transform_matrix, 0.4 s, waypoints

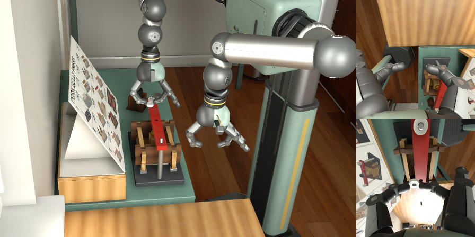R 472 9 206, 3 17 -98, -97 25 1, 17, tips 0 -21 129, 23 87 141, 0 14 131, -23 87 141. L 413 307 222, 0 0 -100, 93 -36 0, 41, tips 0 30 129, 23 -102 129, 0 -29 131, -23 -100 131. Base. Camera 1033 1304 1078, -38 -74 -55, -91 42 6
right matrix: -0.251 -0.968 0.030 0.472 -0.952 0.252 0.173 0.009 -0.175 0.015 -0.984 0.206; gripper: 0.017; thumb: 0.000 -0.021 0.129; index: 0.023 0.087 0.141; middle: 0.000 0.014 0.131; ring: -0.023 0.087 0.141
left matrix: 0.357 0.934 -0.003 0.413 0.934 -0.357 0.001 0.307 -0.001 -0.003 -1.000 0.222; gripper: 0.041; thumb: 0.000 0.030 0.129; index: 0.023 -0.102 0.129; middle: 0.000 -0.029 0.131; ring: -0.023 -0.100 0.131
base: 0.000 0.000 0.000

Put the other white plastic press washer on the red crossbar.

right matrix: -0.001 -1.000 -0.008 0.493 -0.979 -0.001 0.205 0.131 -0.205 0.008 -0.979 0.208; gripper: 0.002; thumb: 0.000 -0.015 0.126; middle: 0.000 0.006 0.126
left matrix: 0.357 0.934 -0.003 0.413 0.934 -0.357 0.001 0.307 0.000 -0.003 -1.000 0.222; gripper: 0.042; thumb: 0.000 0.031 0.129; ring: -0.023 -0.103 0.129
